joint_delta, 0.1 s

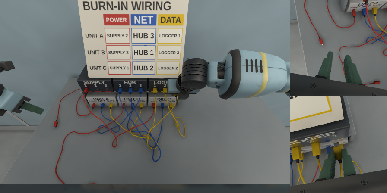R joints 114 36 -100 111 61 -75 81, 543 -140 148, 48 0 -88, 0 -100 0, 16. L joints 110 86 -83 126 87 -78 21, 414 383 203, 29 -11 -95, -34 -94 0, 25. Torso joints 453. Base. Head 0 48. Camera 164 0 547, 67 0 -74, 0 -100 0

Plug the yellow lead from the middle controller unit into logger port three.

R499495504476512505479484
